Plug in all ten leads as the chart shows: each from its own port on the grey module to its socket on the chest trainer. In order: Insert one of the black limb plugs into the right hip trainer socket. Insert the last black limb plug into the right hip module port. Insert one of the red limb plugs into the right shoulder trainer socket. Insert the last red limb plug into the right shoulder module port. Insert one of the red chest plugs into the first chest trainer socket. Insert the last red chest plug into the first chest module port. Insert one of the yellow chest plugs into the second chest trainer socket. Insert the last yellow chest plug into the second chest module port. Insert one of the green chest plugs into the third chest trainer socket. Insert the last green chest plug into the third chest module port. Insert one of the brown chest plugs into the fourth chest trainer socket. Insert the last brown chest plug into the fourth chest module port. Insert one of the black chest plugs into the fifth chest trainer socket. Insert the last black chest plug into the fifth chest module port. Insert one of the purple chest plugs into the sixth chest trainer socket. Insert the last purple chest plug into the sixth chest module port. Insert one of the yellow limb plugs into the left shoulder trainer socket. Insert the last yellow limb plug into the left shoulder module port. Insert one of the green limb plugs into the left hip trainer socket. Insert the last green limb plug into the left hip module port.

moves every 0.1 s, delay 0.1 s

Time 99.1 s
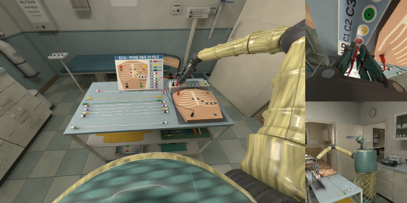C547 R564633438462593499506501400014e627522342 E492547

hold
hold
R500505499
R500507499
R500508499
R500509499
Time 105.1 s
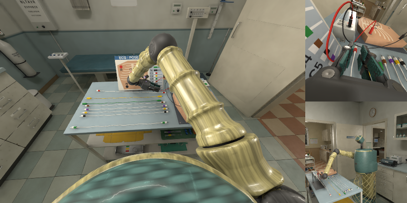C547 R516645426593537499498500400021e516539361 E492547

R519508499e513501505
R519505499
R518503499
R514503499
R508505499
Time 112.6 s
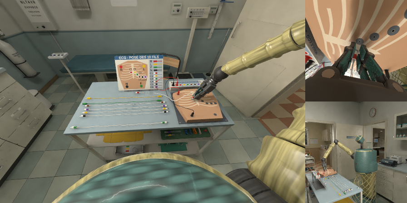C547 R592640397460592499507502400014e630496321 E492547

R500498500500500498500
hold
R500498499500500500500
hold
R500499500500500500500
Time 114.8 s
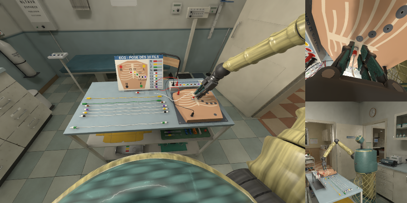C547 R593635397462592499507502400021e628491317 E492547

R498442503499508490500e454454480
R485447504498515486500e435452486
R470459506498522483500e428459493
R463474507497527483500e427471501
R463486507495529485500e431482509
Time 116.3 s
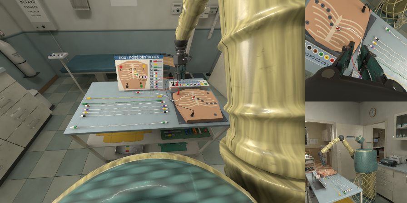C547 R551601408511594468404501470021e537478328 E492547

R470502511486529500500
R471502512486530502500
R471502512486530503500
R472503512487530505500
R472503511488530506500
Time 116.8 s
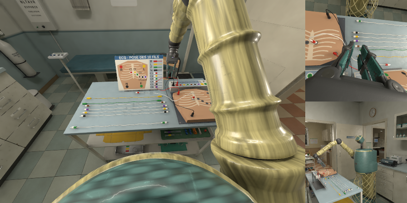C547 R534602414487582445403501525021e534493343 E492547

R473503511488530508500
R474504511489530510500e519512512
R475505510490530511500
R475506509491530511500
R475508508493530512500
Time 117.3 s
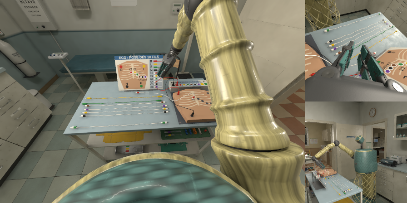C547 R518604420445565447431501573021e542501350 E492547

R474512507494531513500
R472516506496531513500e518496499
R467523505498529512500e513500501
R461533504499526511500e510508506
R460542503499519508500e502520513
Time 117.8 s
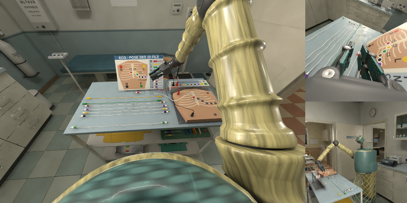C547 R502612423412544481479500598021e551501351 E492547

R462548502500510504500e492529517
R465548501501504501500e487532517
R469544499e486532516
R477535499e489526512
R485525499e492519508
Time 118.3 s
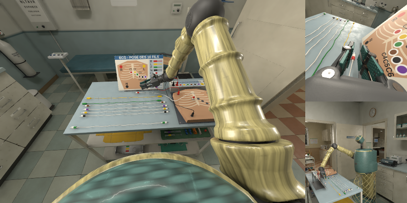C547 R483634424407537496496501600021e547516359 E492547

R492514500e496510504
R497505500e499503501
hold
hold
R500500500500501500500
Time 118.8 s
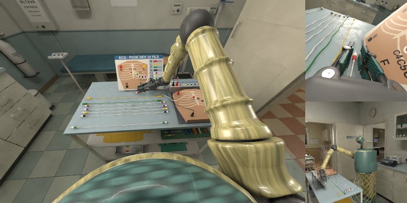C547 R477644424407537497497500600021e544522362 E492547

R498504500500502500500
R496507500500503500500
R495508501
R495507502
R494507501
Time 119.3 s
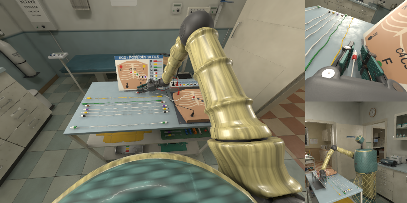C547 R476646424407537500500500600021e544523363 E492547

R494507501
R496507500
R497506500
hold
R499502500
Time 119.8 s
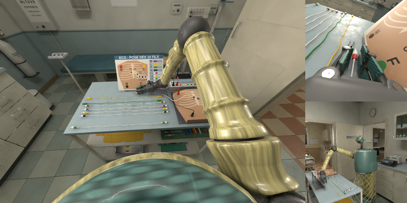C547 R473650425407537500500500600021e543527364 E492547

R499502500501501500490
R499502500501501500490e497500500
R500502501500500500483
hold
hold
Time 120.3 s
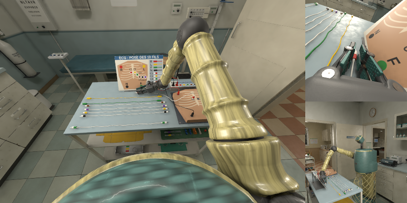C547 R473650425407537500500500600014e542527364 E492547

hold
hold
hold
R502493500
R504482501
R507469501500500498500e500473488
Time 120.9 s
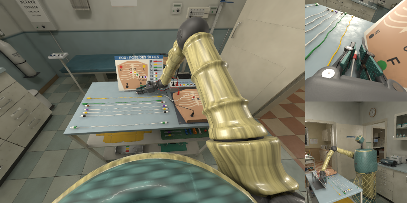C547 R473650425407537500500500600014e543526364 E492547

R510459501500499494500e493462481
R509451501500497486500e476450470
R507448501500494478500e457446460
R506452501502488474500e446459461
R506460501503481474500e449477468
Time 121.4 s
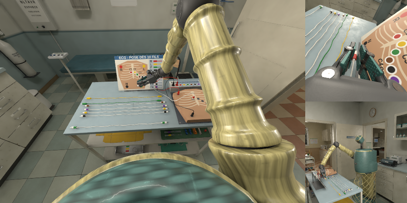C547 R478627425416554497496500600014e534504350 E492547

R508468502504477476500e472487481
R511473502505474479500e494491491
R513476501507472482500e495494494
R513479500508472484500e495495494
R512482500509472485500e495493492
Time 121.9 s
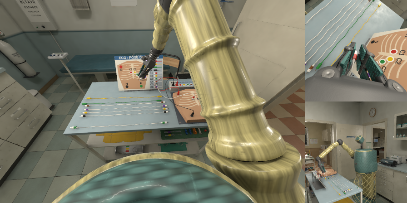C547 R484609426451584476455499589014e521495340 E492547

R516483500511471486500e499489490
R519485499512471487500e497486486
R521486498513472489500e495483482
R522488498515472490500e505478482
R523490499516471492500e511476480
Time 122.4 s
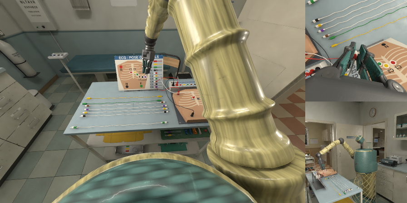C547 R493600426486597479416499554014e520488334 E492547

R526492500516471494500e510476478
R526495499516471495500e513475478
R527496500517472497500
R529497501518472499500
R531499502517471502500
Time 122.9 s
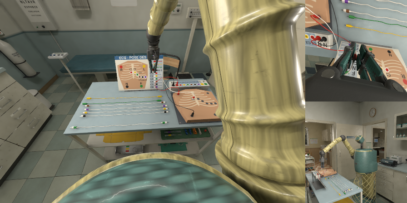C547 R507597426501600507400501503014e529475323 E492547

R532500502515471503500
R532501504513470504500e565492498
R533500505510469505500e566498501
R534500506507469505500e569506505
R536499507505468504500e570512508
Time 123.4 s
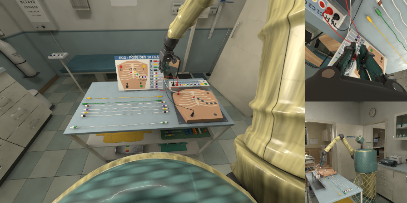C547 R524596428484594529414501449014e560468320 E492547

R536499509502467502500
R534499509501467501500
R534499510500468500500
R535498510500468500500
R540499512500468500500
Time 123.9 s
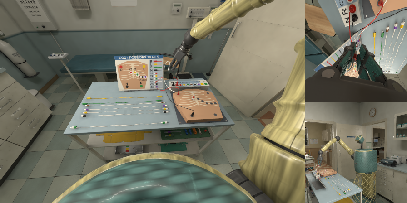C547 R543596432465592517459501409014e597481326 E492547

R546503512500470500500
R550515511500478500500
R548529509500487500500
R534544506500494500500
R519553503
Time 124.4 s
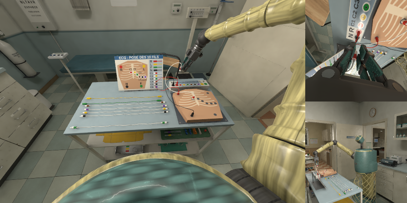C547 R565600438461592500504501400014e619500333 E492547

R507552501
R500543499
R499531499
R499521499
R499510499
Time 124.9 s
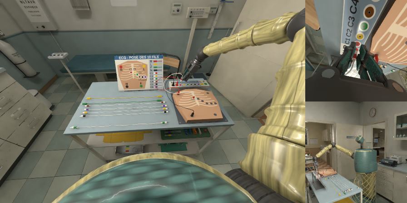C547 R573627440462592498507501400014e622513340 E492547

hold
R500499500
hold
R499500500
R499502499
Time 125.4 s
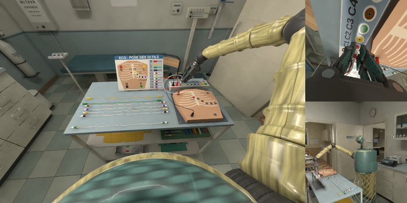C547 R573630440462592499507501400014e622514341 E492547

R499505498
R499507499
R499507500
R500506500
R500506499
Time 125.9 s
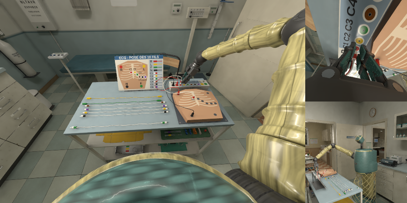C547 R573632439462592499507501400014e622515342 E492547

hold
hold
R499500500
R499493500
R499489502
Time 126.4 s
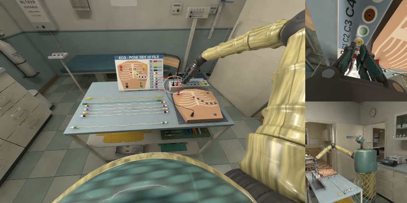C547 R573633439461592498507501400014e622516342 E492547

R499489503
R499493502
hold
hold
R500503498
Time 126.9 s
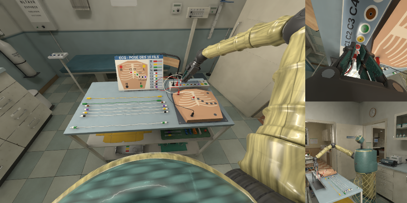C547 R573629440462592499507501400014e621514341 E492547

R500507497499500499500
R500508497
R499506499
R499506499
R500506499
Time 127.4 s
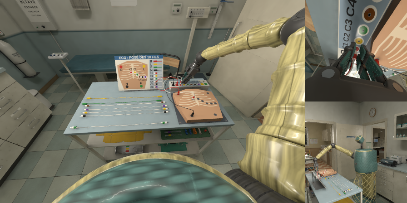C547 R573633439462593498507500400014e621515342 E492547

hold
R500503500
hold
hold
R499504499
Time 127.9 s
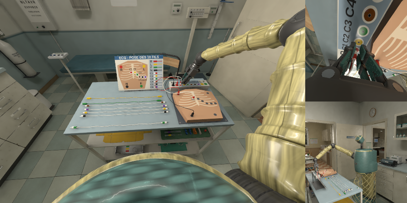C547 R573634439462592498507500400014e621516343 E492547

R499505499
R499507499
R499509499500500500500
R500511499
R500512499
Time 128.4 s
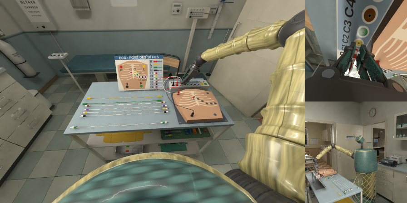C547 R573635439461592499506501400014e622517343 E492547

R500508500
R500508500500500499500
R500505500
R500502500
R499500500
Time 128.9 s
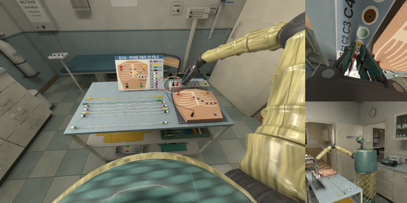C547 R573636439460592499507501400014e623518343 E492547

R499498500500500498500
hold
R499498500500500499500
hold
hold
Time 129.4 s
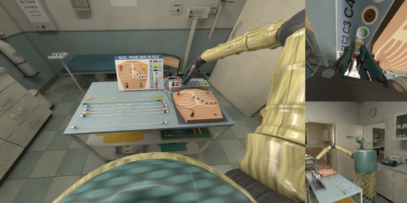C547 R573636439462593498507501400014e621517343 E492547

R500498500500500500510
R500498500500500500507
hold
hold
R500495499
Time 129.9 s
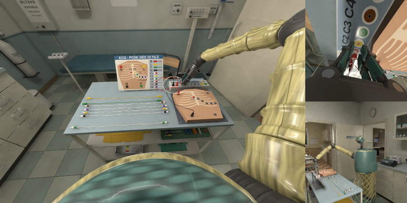C547 R573635439462593498507501400021e621517343 E492547

R502487499
R505475500
R507463500
R507453498
R504446493e500472480
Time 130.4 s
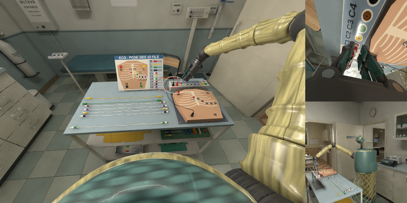C547 R576623439462593499506501400021e622512339 E492547

R494449484500499498500
R478460472500499494500
R467475466500499488500e472457481
R463489466500499482500e454455487
R463498467500499479500e437455491
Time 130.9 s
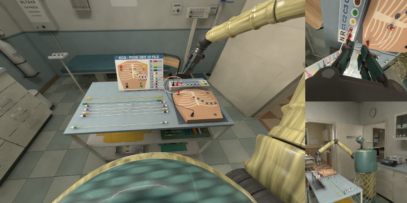C547 R567602427474597500507502400021e617492327 E492547

R460500465501499475500e431461493
R457501462502499470500e432470495
R455501461502499469500e434479499
R455503462502499469500e436488504
R455505463502499469500e440498510
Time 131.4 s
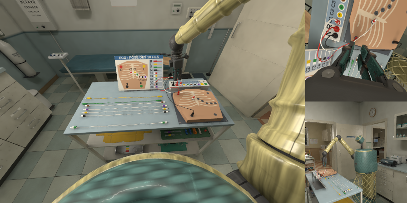C547 R546602407524597503509501400021e583473323 E492547

R455507463502499470500e444508517
R456513463502499470500e447520526
R459520465502500470500e449533535
R465528471502500472500e453545542
R470534476502500474500e454552542
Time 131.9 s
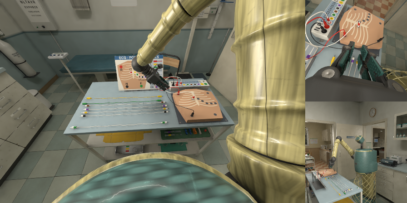C547 R524609387572569508511500401021e553480334 E492547

R476541480502500477500e443553533
R480549483501500480500e434553524
R484551487501500485500e443550518
R490548492501500492500e462545515
R497539495500500497500e480533512
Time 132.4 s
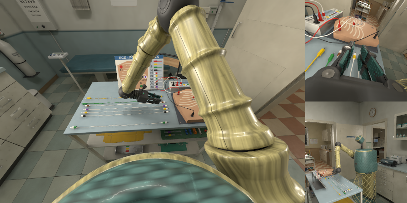C547 R513633378592538510511500401021e523507349 E492547

R499527496e490522509
R498515498
R499506499
hold
hold
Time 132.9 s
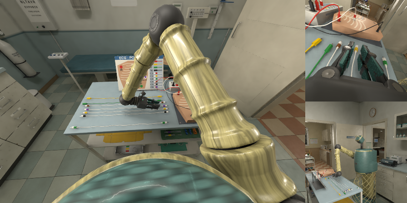C547 R512644377592537510511500401021e516519353 E492547

R501500499
R505503499500501500500
R511507500500502500500
R516510500500503501500
R518510499
